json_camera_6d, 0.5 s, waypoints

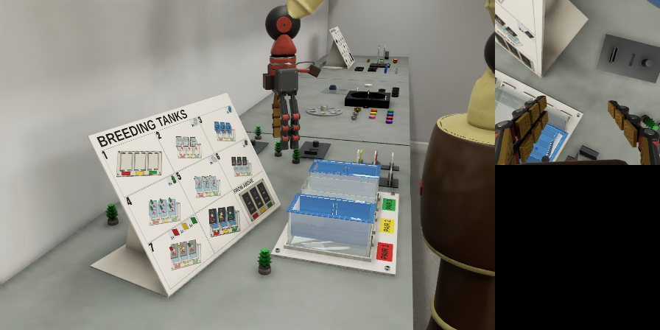R 90 -69 1164, 3 94 34, -22 -32 92, 98. Base. Camera 479, -1 -94 -34
{"arm": {"position": [0.090, -0.069, 1.164], "rotation": [-0.976, 0.096, -0.196, -0.217, -0.323, 0.921], "gripper": 0.098}, "base": [0.000, 0.000, 0.000]}

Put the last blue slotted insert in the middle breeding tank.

{"arm": {"position": [-0.044, -0.090, 1.230], "rotation": [-0.702, 0.256, -0.665, -0.712, -0.230, 0.663], "gripper": 0.098}, "base": [0.000, 0.000, 0.000]}
